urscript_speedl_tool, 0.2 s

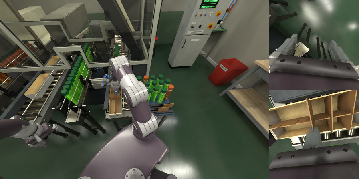R -171 718 501, -8 100 -2, -10 1 99, 2. L -483 598 105, 0 100 0, -71 0 -71, 94. Base. Head -45 52. Camera 907, 0 79 61, 100 0 0

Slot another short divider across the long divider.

speedl(in_tool([-0.011, 0.000, 0.102, 0.00, 0.00, 0.00]), a=5) # right
rq_move(255) # right
speedl(in_tool([0.000, 0.000, 0.000, 0.00, 0.00, 0.00]), a=5) # left
rq_move(0) # left
set_base([0.000, 0.000, 0.00])
set_head([0.00, 0.00])
